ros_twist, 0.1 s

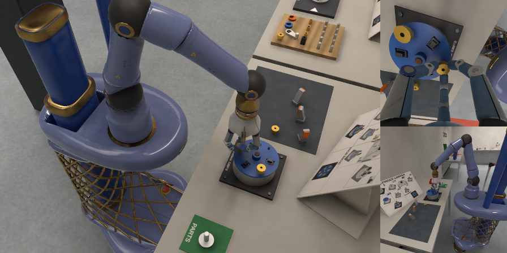R 420 43 952, 0 0 -100, -97 25 0, 19, tips 0 -19 146, 16 8 147, -13 9 145. Base. Camera 550 -569 1817, -27 56 -78, 91 42 -2

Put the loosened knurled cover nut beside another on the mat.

twist: {linear: {x: 0.013, y: 0.018, z: 0.110}, angular: {x: -0.01, y: 0.00, z: -0.23}}
gripper: {position: 0.004}
thumb: {thumb_x: 0.000, thumb_y: 0.000, thumb_z: 0.000}
index: {index_x: 0.000, index_y: 0.000, index_z: 0.000}
middle: {middle_x: 0.000, middle_y: 0.000, middle_z: 0.000}
cmd_vel: {linear: {x: 0.000, y: 0.000}, angular: {z: 0.00}}
